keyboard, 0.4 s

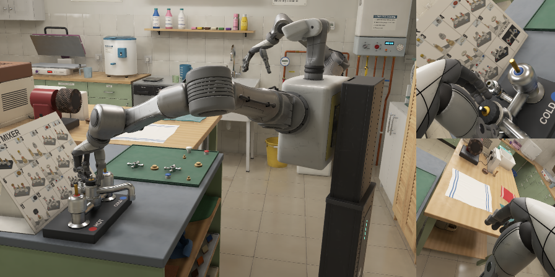R 232 226 1918, 0 100 0, -86 0 52, 104, tips 9 -10 133, 25 112 135, 7 113 135, -11 113 131. L -341 468 1134, 1 100 -1, 80 -2 -60, 42, tips 14 -22 134, 26 -79 135, 7 -80 135, -11 -43 71. Base. Camera 1464, 0 28 96, 100 -2 0

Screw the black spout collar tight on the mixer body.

L> a1 w1 q36
